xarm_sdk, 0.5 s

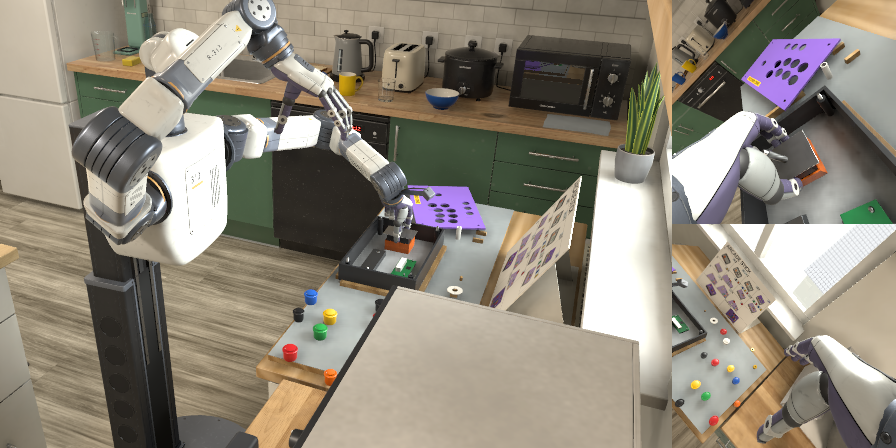R 420 -120 519, 0 0 -100, 97 26 0, 96, tips 15 -12 123, 21 106 124, 4 106 125, -13 107 122, -28 104 102. L 496 401 68, 0 0 -100, -6 -100 0, 48, tips 15 -15 125, 24 -78 126, 7 -78 125, -10 -43 56, -22 -42 51. Camera 795 -1181 897, -26 85 -45, 95 30 2
right.set_servo_cartesian([419.8, -120.0, 518.9, -179.9, 0.0, 104.8])
right.set_gripper_position(850)
right.move_thumb(15.0, -12.0, 123.1)
right.move_index(21.1, 105.6, 124.2)
right.move_middle(4.0, 106.3, 125.3)
right.move_ring(-12.5, 106.7, 121.6)
right.move_little(-28.1, 104.4, 102.2)
left.set_servo_cartesian([496.2, 401.0, 67.7, 179.9, 0.2, -3.7])
left.set_gripper_position(427)
left.move_thumb(14.9, -14.9, 124.7)
left.move_index(23.8, -78.1, 125.8)
left.move_middle(6.5, -78.1, 125.5)
left.move_ring(-10.5, -42.6, 55.8)
left.move_little(-21.9, -41.8, 51.0)

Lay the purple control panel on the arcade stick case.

right.set_servo_cartesian([420.1, -119.8, 518.9, -179.9, 0.0, 104.8])
left.set_servo_cartesian([496.3, 400.9, 78.6, 179.8, 0.2, -3.7])
left.set_gripper_position(850)
left.move_thumb(14.8, 10.9, 123.6)
left.move_index(23.8, -101.1, 125.8)
left.move_middle(6.6, -104.0, 125.5)
left.move_ring(-10.4, -40.6, 63.5)
left.move_little(-21.7, -40.3, 55.4)
